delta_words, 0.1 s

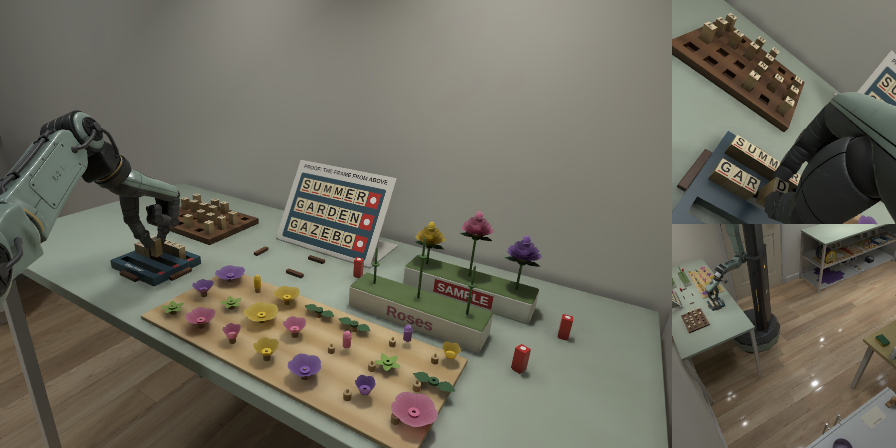R -361 378 828, 2 100 2, 57 -3 82, 2, tips 19 41 148, 22 71 150, 9 54 76, -13 52 68. Camera 445, 1 38 93, 100 -3 0

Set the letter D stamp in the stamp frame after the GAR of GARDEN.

R down 1 away 1 tipaway 0 close 2t501512496i502487496m500500500r500500500
